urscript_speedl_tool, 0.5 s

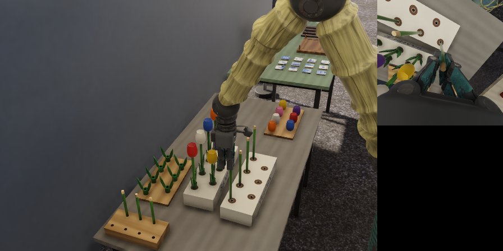R 87 810 1038, 0 100 0, -29 0 -96, 8. Base. Camera 1043, -3 53 85, 100 5 0

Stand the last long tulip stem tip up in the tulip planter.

speedl(in_tool([0.009, -0.009, 0.017, 0.00, 0.00, 0.00]), a=5)
rq_move(255)
set_base([0.000, 0.000, 0.000])
